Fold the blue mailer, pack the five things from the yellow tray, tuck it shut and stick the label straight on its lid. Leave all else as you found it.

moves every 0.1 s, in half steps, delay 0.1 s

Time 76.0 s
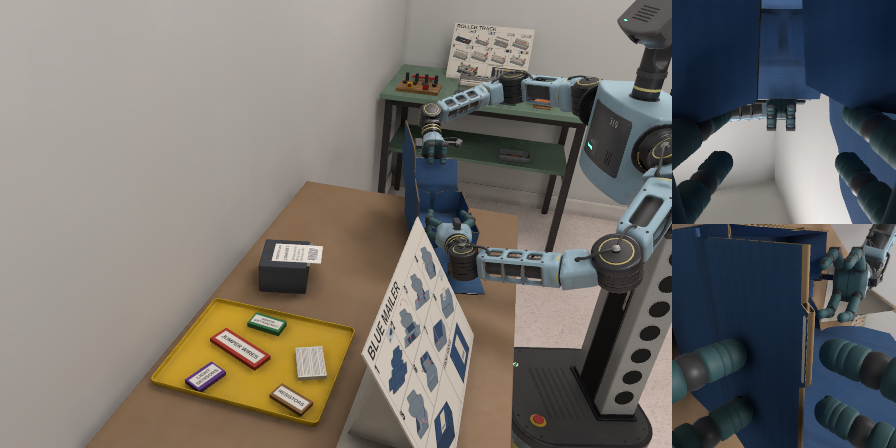C530 R581666624500544410500410456034t518474610i519525610m481525609r481475609e651623699 L580675567500507600400500500063t518542631i519462631m481459631r481541631e646649481

R501498405484500501500e480550472
R501502431e486540478
Re491524487
Rr500499501
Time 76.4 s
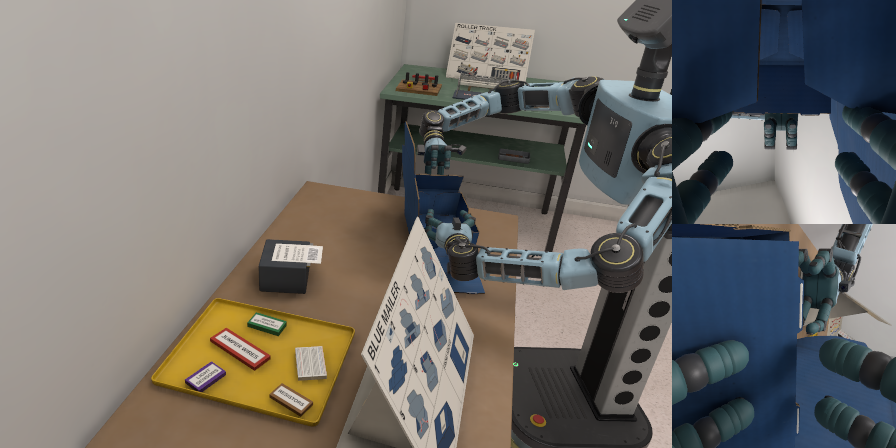C530 R581664610500535407500407465033t518475609i519525610m481525609r481475609e648630695 L580675567500507600400500500063t518542631i519462631m481459631r481541631e646649481

Rt500500501
hold
hold
R501518513502500499500t500498502i500501501m500501501r500498502
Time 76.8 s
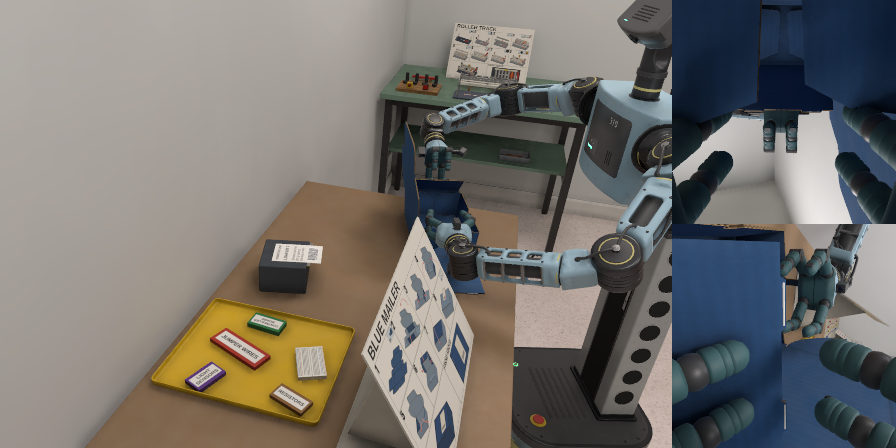C530 R581664608500535406500406465033t518476609i519525610m481525609r481475609e648631695 L580675567500507600400500500063t518542631i519462631m481459631r481541631e646649481

R501534531507500500500
R501550542514500500500t500497502r500498502
R500558545523500499500r500498502
R501560535535500499500t500497501
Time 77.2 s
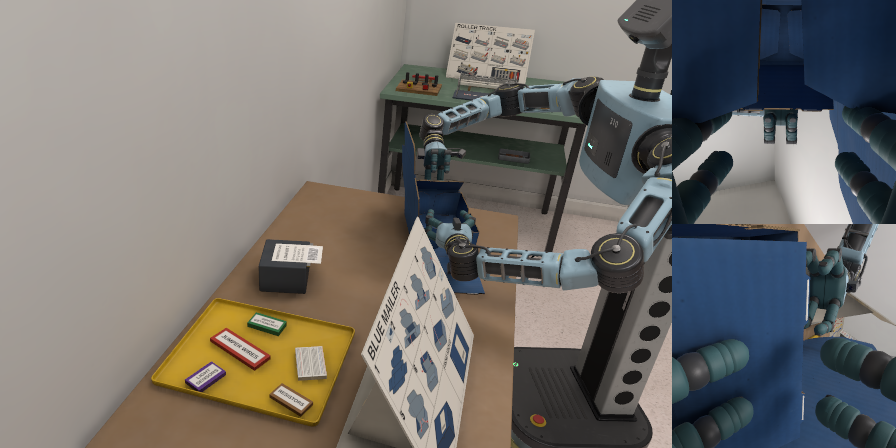C530 R581668612500538407500407462034t518475610i519526610m481525610r481475610e649632695 L580675567500507600400500500063t518542631i519462631m481459631r481541631e646649481

R500560522545500500500r500497502
R502554506552500500500t501495502e480472494
R501548494557500499500r500494503
R499534491562500501500t500499500r500498500
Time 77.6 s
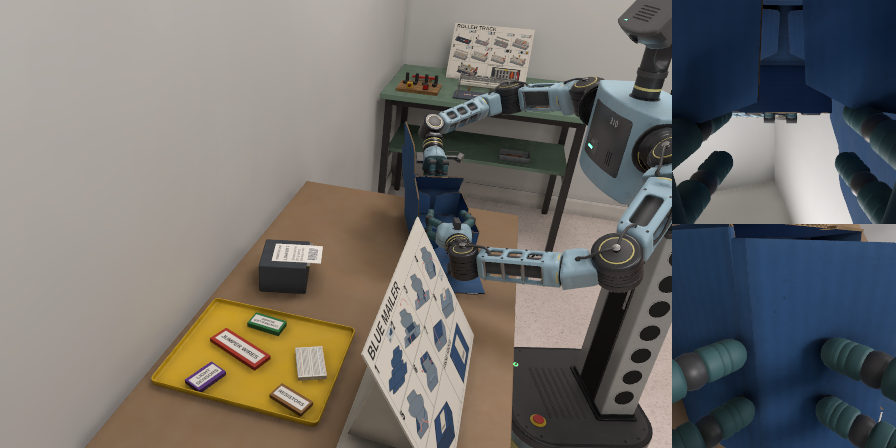C530 R581677617500556417500417444037t519473611i519526610m481526610r481474611e648630695 L580675567500507600400500500064t518542631i519462631m481459631r481541631e646649481

R501528490564500499500t500501499r500501499
R500524493565500501500
R500522493565500501500m500501501
R498522494565500501500
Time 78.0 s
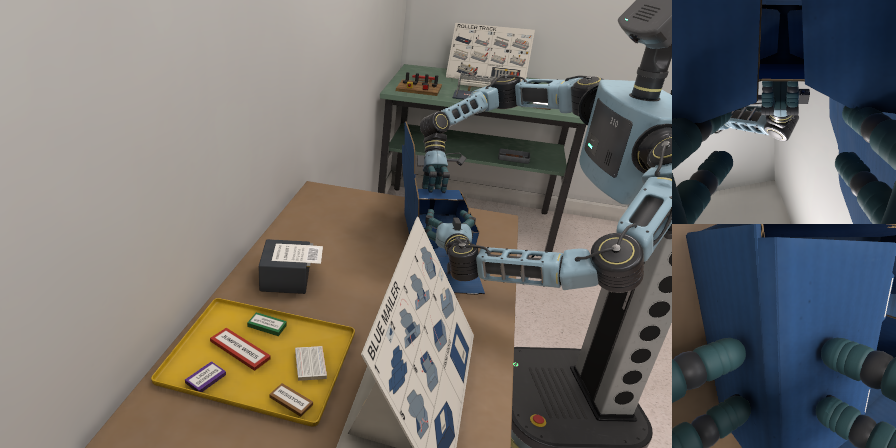C530 R581683616501580440500440420036t519474611i519526610m481526610r481473611e642624692 L580675567500507600400500500064t518542631i519462631m481459631r481541631e646649481

R500526496565500501500e446468449
R499528498565500501500e442468440
R500532500562500501500
R498542501558500501500
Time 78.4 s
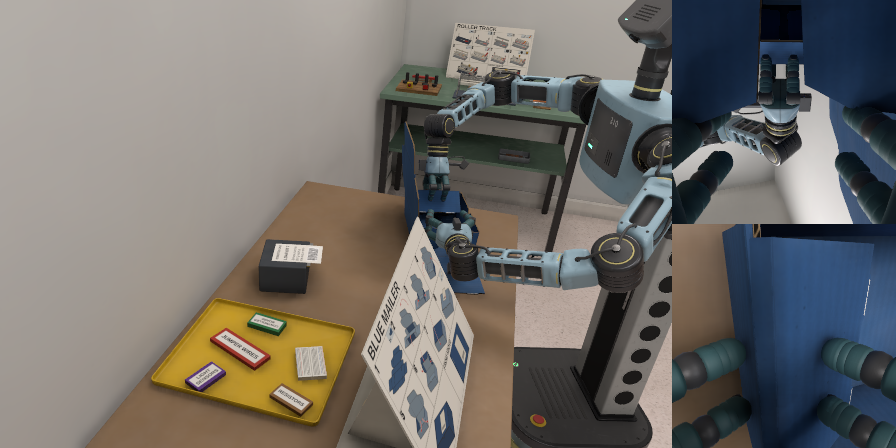C530 R581687616500595470500470405036t519474610i519526610m481526610r481474611e634619685 L580675567500507600400500500064t518542631i519462631m481459631r481541631e646649481

R498550501548502500500t500505499r500504498
R499544503532500501500t499500500r500510498
R500530504517500501500t500502499i500496498m500496498r500504499
R502516506t500507496i500487493m500486493r500509495
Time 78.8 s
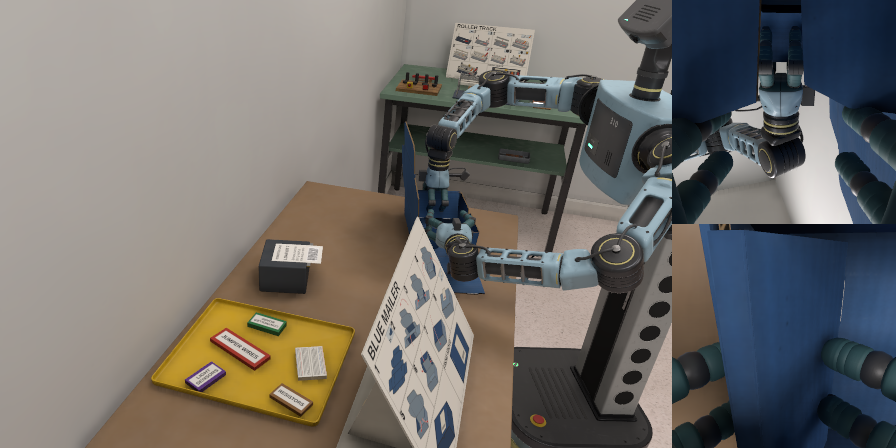C530 R581694617500600497500497400034t519476610i519526610m481526611r481476610e627618676 L580675567500507600400500500064t518542631i519462631m481459631r481541631e646649481

R502510506t500512493i500480488m500480488r500516490
R500506507t500512492i500482488m500481488r500517488
R500504504t500512493i500486492m500485491r500518488
R500502504t500511493i500490496m500490495
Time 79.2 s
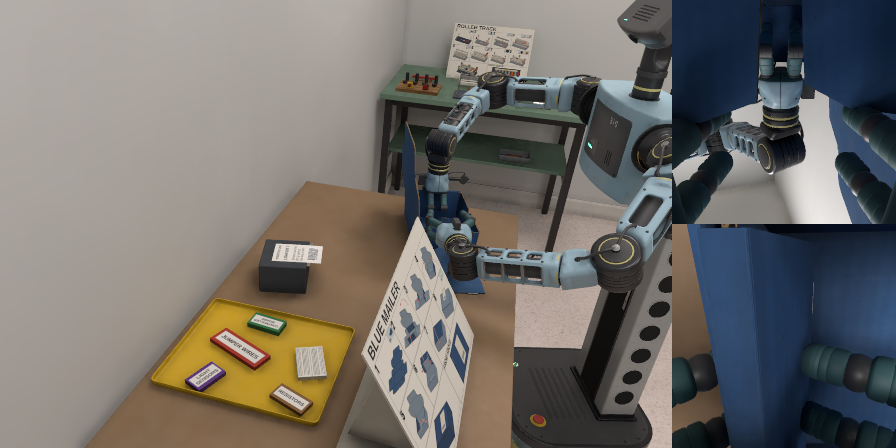C530 R581697619500600500500500400014t519483607i519513604m481513604r481484606e627619675 L580675567500507600400500500064t518542631i519462631m481459631r481541631e646649481

R501502502t500511493i500492499m500492499r500513492
R500502504
R502502506
Rt500508494i500492497m500492496r500512492
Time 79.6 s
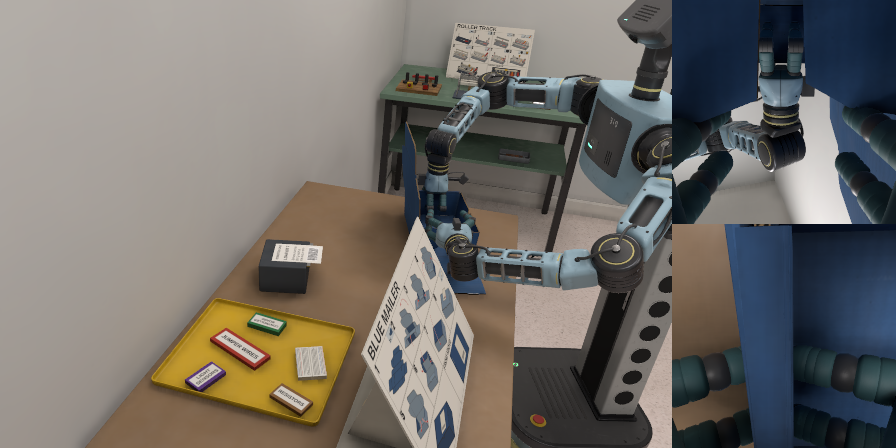C530 R581697620500600500500500400004t519488606i519508603m481508603r481489605e627619676 L580675567500507600400500500064t518542631i519462631m481459631r481541631e646649481

Ri500493497m500492496
Rt500507494m500493497r500511492
Ri500494498r500510493
Rt500507495m500494498
Rt500506495i500495499
R500510504t500504496i500498501m500497500r500507496
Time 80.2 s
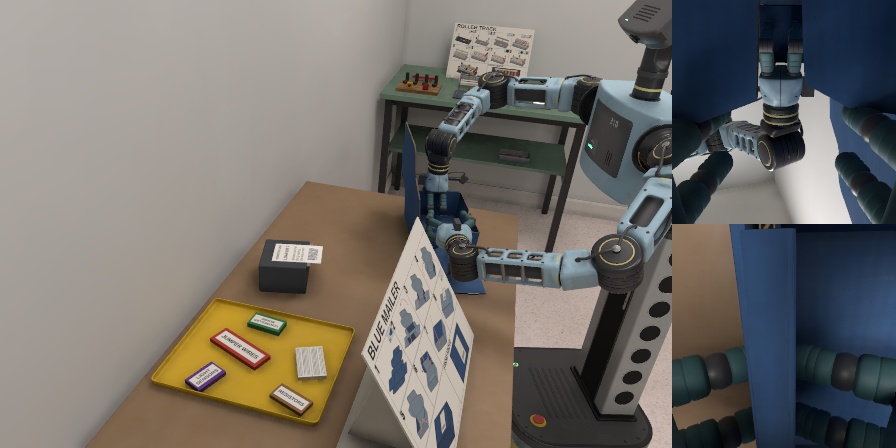C530 R581697620500600500500500400004t519489606i519508604m481509604r481489606e628619676 L580675567500507600400500500064t518541631i519462631m481459631r481541631e646649481

R500522504t500503497i500500502m500499501r500505497
R502532503i500501502m500501502r500503498
R501542502t500502498i500501502m500501502r500502499
R501540502t500500499r500500501
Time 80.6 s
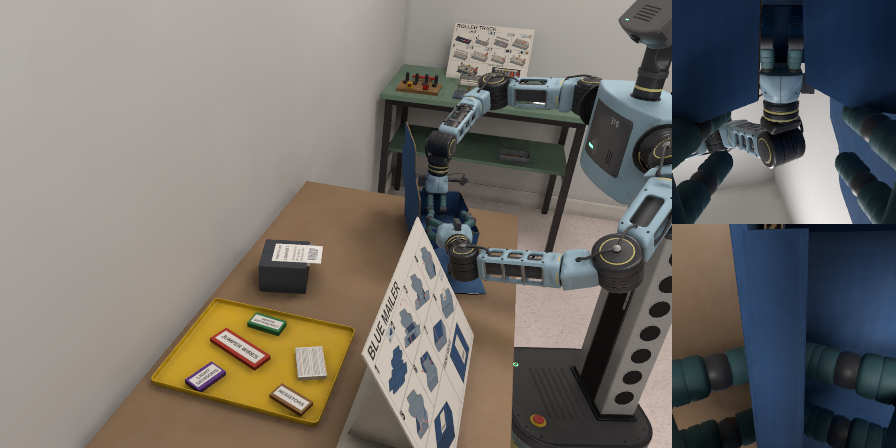C530 R581699620500600500500500400005t519489605i519511606m481511606r481490604e628620676 L580675567500507600400500500064t518542631i519462631m481459631r481541631e646649481

Rt500499501i500498499m500498499
R501528502i500499499r500499501
Rt500499501m500499499
Rr500500501
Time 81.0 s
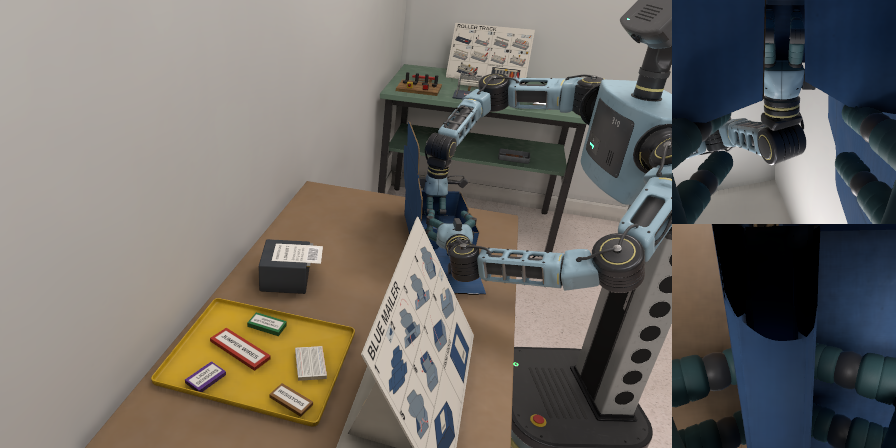C530 R581700620499600500500500400007t519488606i519511607m481511606r481489605e628621675 L580675567500507600400500500064t518541631i519462631m481459631r481541631e646649482

Rt500501501i500498500m500498500r500502501
hold
Rt500502500
L497508502
R502524503 L498500508
R501522502 L498490511
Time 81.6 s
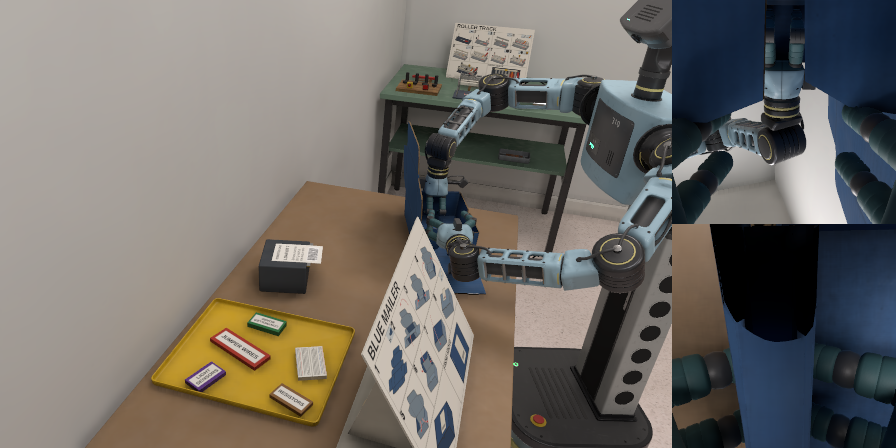C530 R581700620499600500500500400006t519488607i519510607m481511607r481489607e627621675 L580675567500507600400500500064t518541631i519462631m481459631r481541631e646649482

L497474499
L498462482
L497460459t500501500i500497500m500497500r500502500
L498468442t500499495i500501493m500501493r500498493
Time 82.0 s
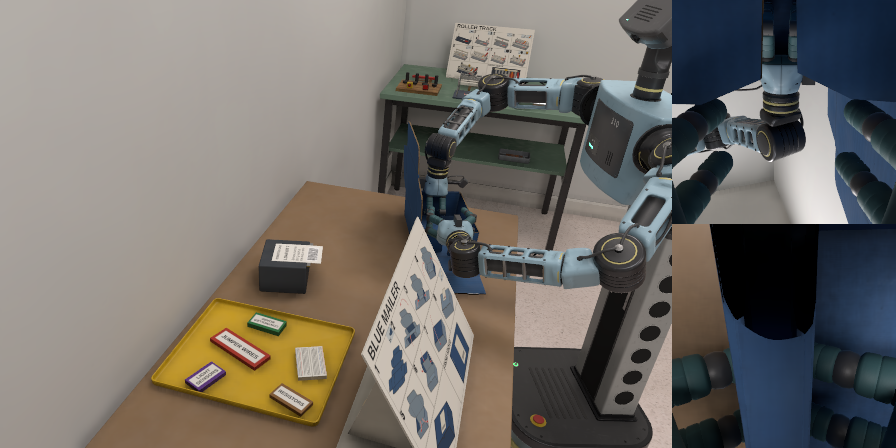C530 R581700620499600500500500400006t519488607i519510607m481511607r481489607e628621675 L580672567500508600400500500067t519543631i519459631m481459631r481542631e646648480

L499482417497496492500t500488484i500513482m500513482r500487482
L498496401491490482500t500486483r500486483
L500506407483480466500t499488485i500511486m500511486r500489486
L500512426477474453500
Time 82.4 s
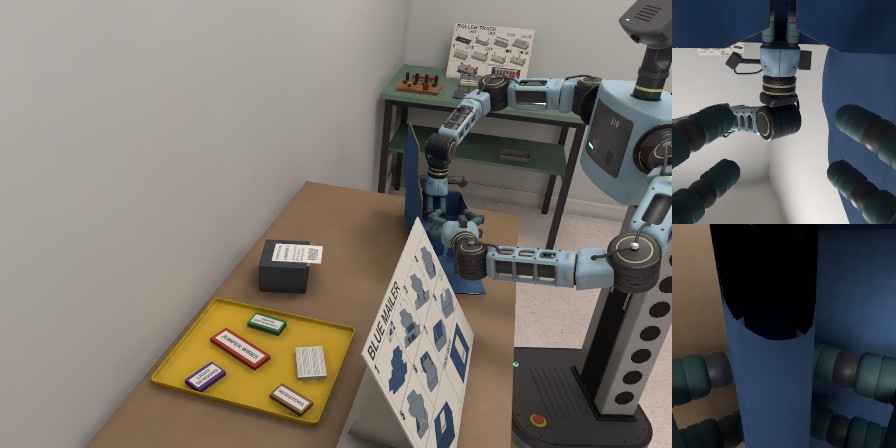C530 R581700620499600500500500400006t519488607i519510607m481511607r481489607e628621675 L580668555498509600400504498048t519532618i519468618m481468618r481532618e650644474

L503514448473468446500t500499500i500503499m500503499r500497499
R502520503 L503516460470466443500t500498498i500502498m500502498r500499498
L502516466469466441500t500499499i500502499m500501499r500499499
L501516468468466440500t500496498i500504498m500504498r500496498
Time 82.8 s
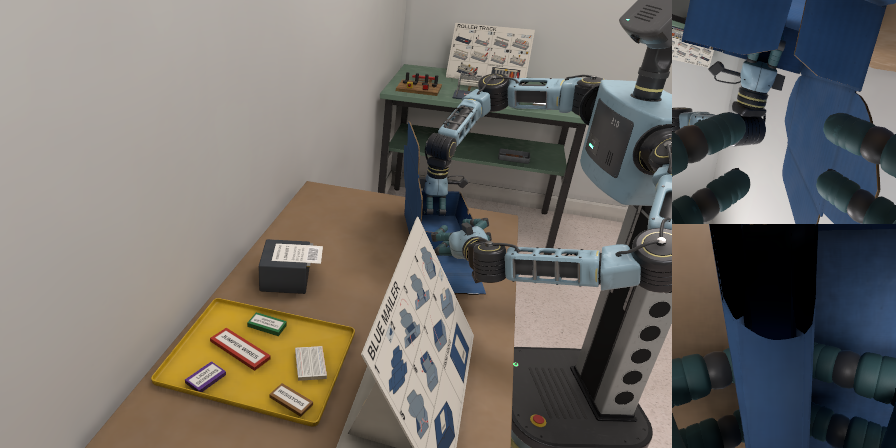C530 R581700620499600500500500400006t519488607i519510607m481511607r481489607e628621675 L580670544487525596406529480038t519527612i519473612m481473612r481527612e656636466

L501516468468466440500t500500499i500500499m500500499r500500499
L501516468467464441500t500498498i500503498m500503498r500497498
L499516469468464442500t500500499i500499499m500500499r500500499
L499514469468464442500t500499500i500502499m500502499r500498499
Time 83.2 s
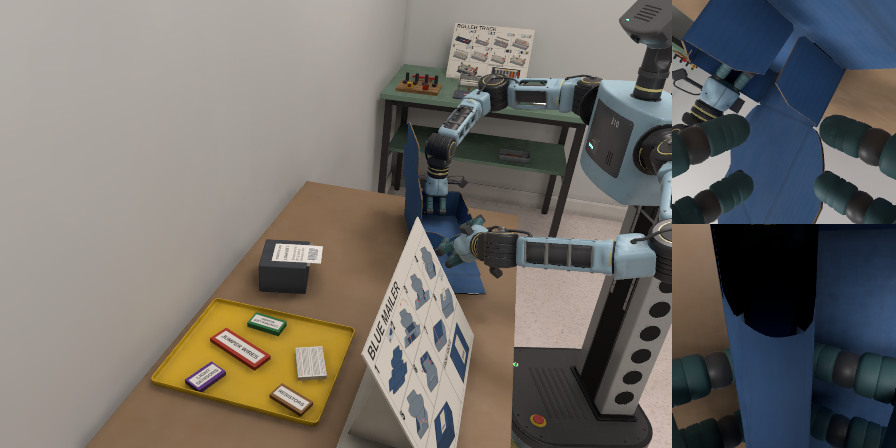C530 R581700620499600500500500400006t519488607i519510607m481511607r481489607e628621676 L581673539481546587426551457033t519525610i519476610m481475610r481525610e658628462

L499516469468466440500t500501500i500499500m500499500r500501500
L499516469468466440500
L498518471468464440500
L498520471467464441500
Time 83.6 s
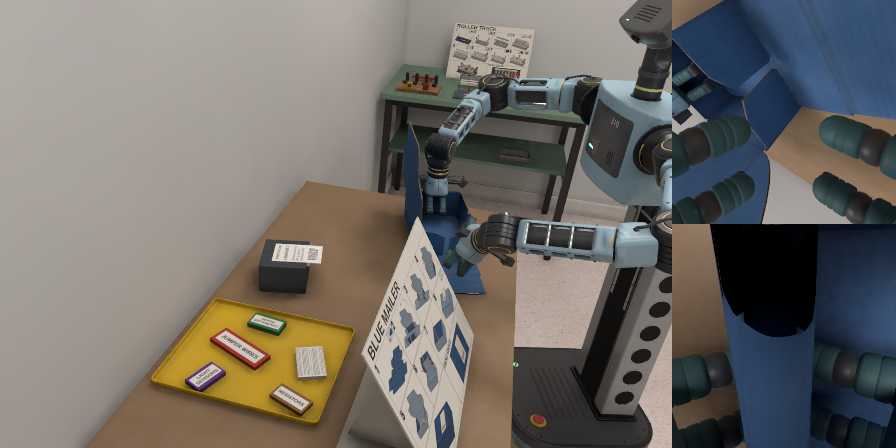C530 R581700620499600500500500400006t519488607i519510607m481511607r481489607e628621675 L581676533484566574455562435033t519525609i519476609m481476610r481524610e657624462

L498532468467464441500e456482521
L497550466469468444500
L498576471477476460500
L498594478
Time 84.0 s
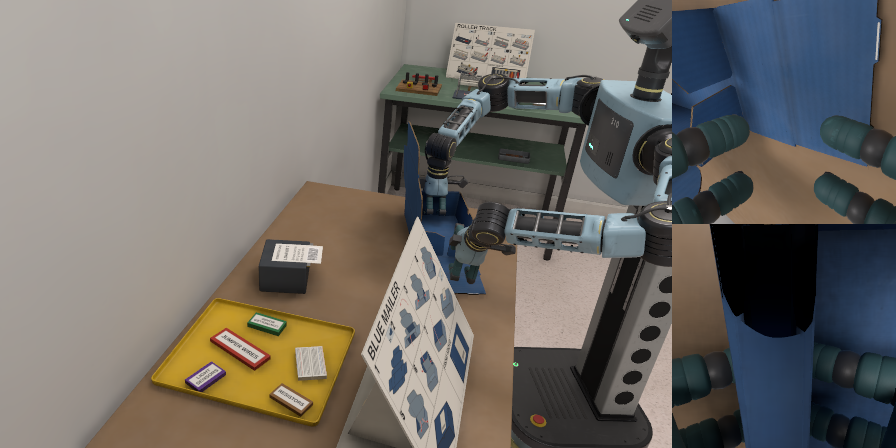C530 R581700620499600500500500400006t519488607i519510607m481511607r481489607e628621676 L581681528495581559489558419034t519525609i519475609m481475610r481525610e651621465

L501594490
L501578502
L501550513
L500526522
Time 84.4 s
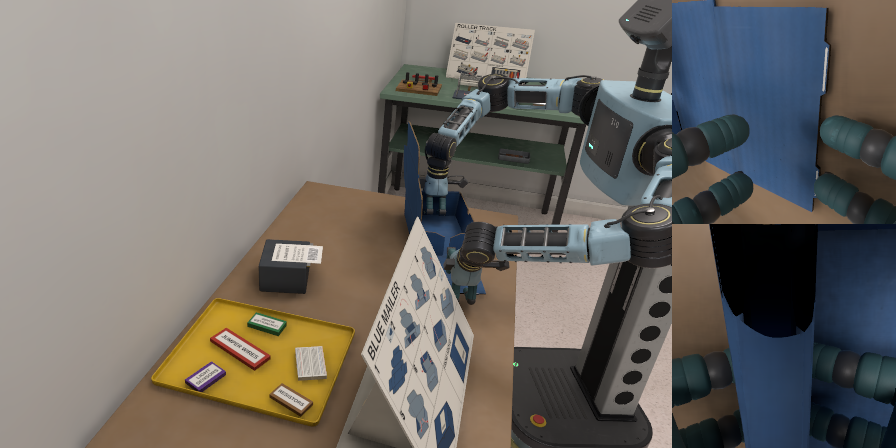C530 R581700620499600500500500400006t519488607i519510607m481511607r481489607e628621676 L581695525500584554499554416034t519525609i519475609m481475610r481525610e647625468

L499510529500500500500
L501504531
L498498527504500500500t500501501
L500492522510500501500r500501501
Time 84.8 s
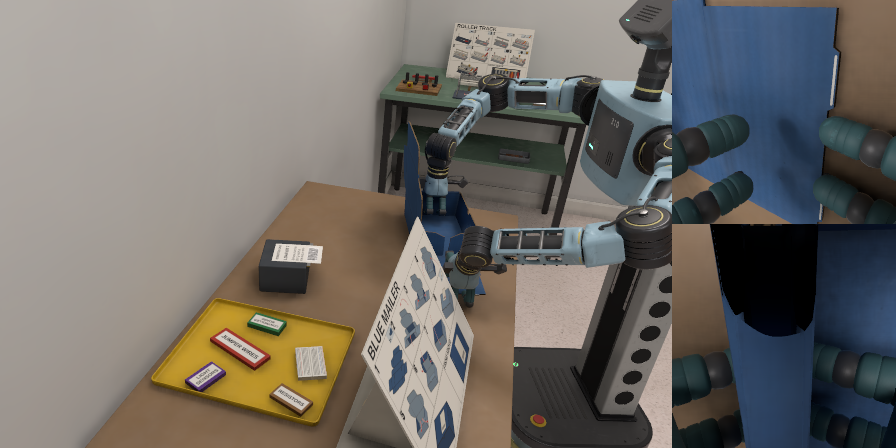C530 R581700620499600500500500400006t519488607i519510607m481511607r481489607e628621676 L581698528500584554500554416033t519524609i519475609m481475610r481525609e646626469

L500482522521502499500
L500474522531502499500
L500466522533502500500
L501462521531502499500t500498499i500502499m500502499r500497499
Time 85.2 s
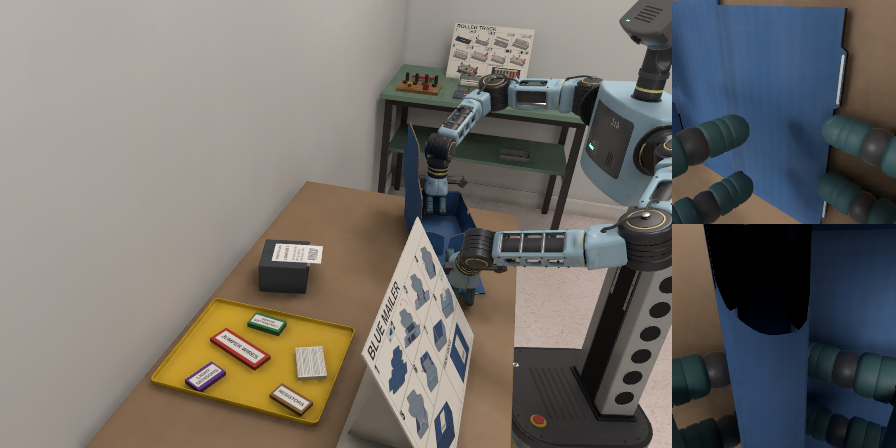C530 R581700620499600500500500400006t519488608i519510607m481510607r481488607e628621676 L581696528500580560500560420035t519526610i519475609m481475610r481527611e647627468

L501462523523502499500t500496499i500505498m500504498r500494498
L502462529516502499500t500497499
L502458539
L501454549t500497499m500502499r500495498
